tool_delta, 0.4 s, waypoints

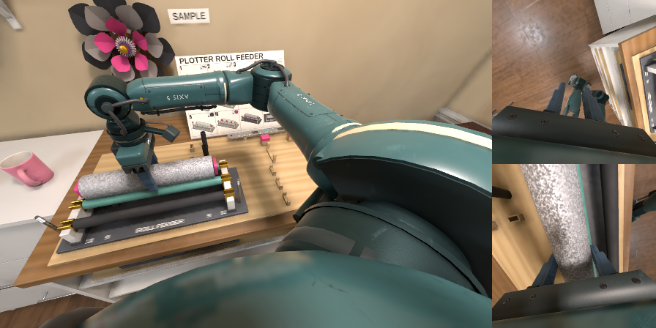R -238 345 300, -1 100 0, 24 0 -97, 60. L -447 244 -102, 0 100 0, 42 0 91, 32. Base. Head -45 45. Camera 1295, 0 71 71, 100 0 0

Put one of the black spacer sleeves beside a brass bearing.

R501501494500500500515 L500500500 B500500500 E501500
